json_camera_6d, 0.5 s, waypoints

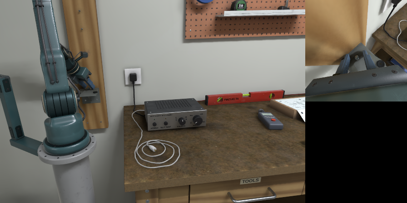R -312 -76 1036, 28 52 81, 91 12 -39, 40. Camera 1271, -3 -94 -34
{"arm": {"position": [-0.312, -0.076, 1.036], "rotation": [0.299, -0.847, 0.440, 0.914, 0.121, -0.388], "gripper": 0.040}}

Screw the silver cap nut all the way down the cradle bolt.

{"arm": {"position": [-0.320, -0.096, 0.996], "rotation": [0.312, -0.820, 0.479, 0.915, 0.123, -0.385], "gripper": 0.040}}
